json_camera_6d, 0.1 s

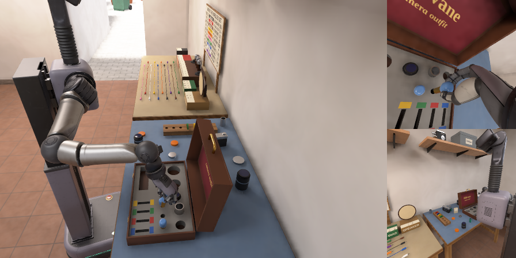R -98 239 849, -25 74 62, 87 46 -19, 19, tips 12 23 104, 20 55 106, 5 55 105, -8 36 47. Base. Camera 803, 4 -83 -56
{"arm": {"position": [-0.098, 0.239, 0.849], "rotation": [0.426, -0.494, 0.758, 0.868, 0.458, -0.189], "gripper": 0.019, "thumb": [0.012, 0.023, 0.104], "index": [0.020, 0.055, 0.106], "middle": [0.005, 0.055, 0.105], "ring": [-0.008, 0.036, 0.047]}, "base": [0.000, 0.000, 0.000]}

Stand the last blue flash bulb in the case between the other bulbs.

{"arm": {"position": [-0.103, 0.266, 0.855], "rotation": [0.394, -0.498, 0.772, 0.883, 0.439, -0.167], "gripper": 0.004, "thumb": [0.014, 0.034, 0.101], "index": [0.019, 0.048, 0.104], "middle": [0.005, 0.051, 0.103], "ring": [-0.008, 0.036, 0.047]}, "base": [0.000, 0.000, 0.001]}
